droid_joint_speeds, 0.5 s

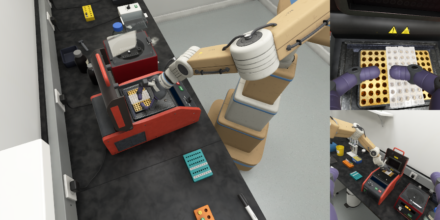R joints 127 74 -92 144 -16 17 -160, 260 -88 685, 19 96 -19, 97 -15 20, 126, tips 0 -74 146, 0 74 147. L joints 65 62 -102 81 -21 -38 -125, 494 560 196, 58 38 -72, 70 -68 20, 11, tips 0 14 128, 0 -14 130. Torso joints 752. Camera 202 936 878, 23 -48 -85, -91 -42 -1

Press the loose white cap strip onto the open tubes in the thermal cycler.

[0.00, 0.00, 0.00, 0.00, 0.00, 0.00, 0.00, 0.00, 0.000, 0.000, 0.000, 0.000, 0.000, 0.000, 0.05, 0.04, 0.03, 0.06, -0.09, -0.02, 0.01, 0.98, 0.000, -0.008, -0.001, 0.000, 0.010, 0.000, 0.000]
